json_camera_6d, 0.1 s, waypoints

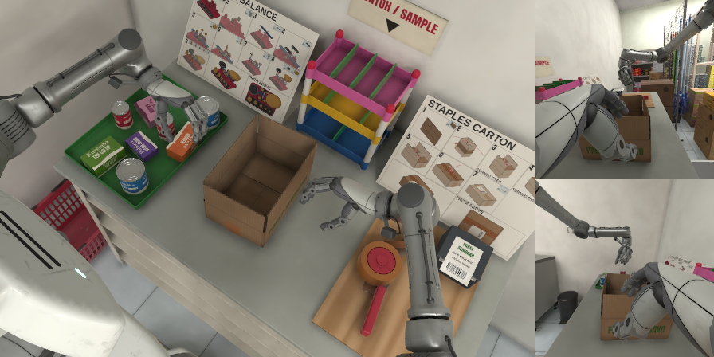R 112 78 1085, -66 47 58, -55 -83 5, 59, tips 12 13 134, 25 89 135, 7 89 136, -12 89 131. L -211 -103 1166, 14 91 38, -95 0 32, 60, tips 12 -13 134, 25 -89 135, 6 -89 135, -11 -89 131. Base. Camera 2024, 6 -50 -86
{"right": {"position": [0.112, 0.078, 1.085], "rotation": [-0.506, 0.290, -0.812, -0.553, -0.832, 0.047], "gripper": 0.059, "thumb": [0.012, 0.013, 0.134], "index": [0.025, 0.089, 0.135], "middle": [0.007, 0.089, 0.136], "ring": [-0.012, 0.089, 0.131]}, "left": {"position": [-0.211, -0.103, 1.166], "rotation": [-0.292, 0.408, -0.865, -0.947, 0.005, 0.322], "gripper": 0.060, "thumb": [0.012, -0.013, 0.134], "index": [0.025, -0.089, 0.135], "middle": [0.006, -0.089, 0.135], "ring": [-0.011, -0.089, 0.131]}, "base": [0.000, 0.000, 0.000]}

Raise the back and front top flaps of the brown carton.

{"right": {"position": [0.082, 0.060, 1.095], "rotation": [-0.574, 0.453, -0.682, -0.697, -0.707, 0.118], "gripper": 0.059, "thumb": [0.013, 0.013, 0.134], "index": [0.025, 0.088, 0.135], "middle": [0.007, 0.089, 0.136], "ring": [-0.012, 0.089, 0.131]}, "left": {"position": [-0.179, -0.090, 1.163], "rotation": [-0.351, 0.575, -0.739, -0.936, -0.199, 0.290], "gripper": 0.060, "thumb": [0.012, -0.013, 0.133], "index": [0.025, -0.090, 0.135], "middle": [0.006, -0.089, 0.135], "ring": [-0.011, -0.089, 0.131]}, "base": [0.000, 0.000, -0.001]}
